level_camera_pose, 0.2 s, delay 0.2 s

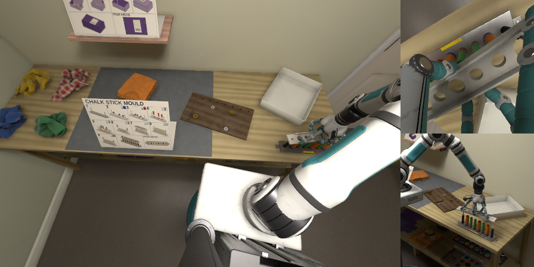R 596 742 352, 0 100 1, -10 -1 99, 53, tips 0 -35 146, 103 -34 138, 20 28 146, -20 28 147, -99 -34 140. Base. Head 12 64. Camera 895, 0 90 44, 100 0 0
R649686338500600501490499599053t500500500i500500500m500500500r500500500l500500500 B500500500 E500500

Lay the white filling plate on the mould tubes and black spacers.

R655688336500600499505501600038t500516494i497502503m496487496r503484495l505503503
